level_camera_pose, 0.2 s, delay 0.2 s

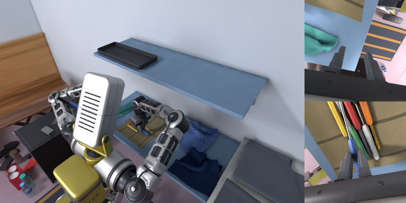R -83 826 760, 0 100 -1, 75 0 66, 12. L -303 762 840, 0 100 -1, -62 0 -78, 41. Base. Camera 873, -2 63 78, 100 3 0
R479707440500600499575500566012 L424691460500600499438500422041 B500500500

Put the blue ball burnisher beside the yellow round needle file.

R477708443500600499566500575000
